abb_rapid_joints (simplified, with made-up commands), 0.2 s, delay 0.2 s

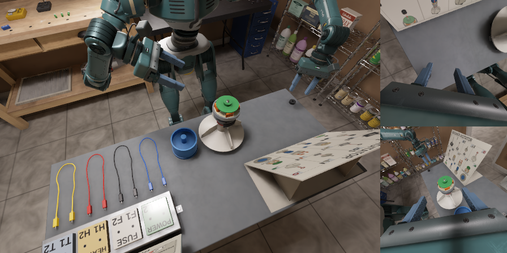R joints 27 38 -2 126 -91 89 -21, 407 -152 351, 27 78 -56, 94 -33 -1, 88. L joints 67 73 -82 100 -91 63 -10, 457 350 150, 17 -23 -96, -58 -81 10, 53. Torso joints 439. Base. Camera 792 -253 676, -53 17 -83, 35 94 -3
T_ROB_R: MoveAbsJ [26.6,37.9,-1.6,126.0,-91.1,89.3,-21.1], v10, fine, tool0;
T_ROB_R: g_MoveTo 87.6;
T_ROB_L: MoveAbsJ [67.3,72.5,-81.6,100.2,-90.9,63.4,-9.6], v10, fine, tool0;
T_ROB_L: g_MoveTo 53.1;
Set_torso [439.3];
Set_base [0.0,0.0,0.0];

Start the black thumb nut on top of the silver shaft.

T_ROB_R: MoveAbsJ [26.6,37.8,-1.7,126.0,-91.2,89.3,-21.1], v10, fine, tool0;
T_ROB_L: MoveAbsJ [62.5,69.3,-85.8,91.8,-98.8,65.4,-1.2], v300, fine, tool0;
T_ROB_L: g_MoveTo 50.1;
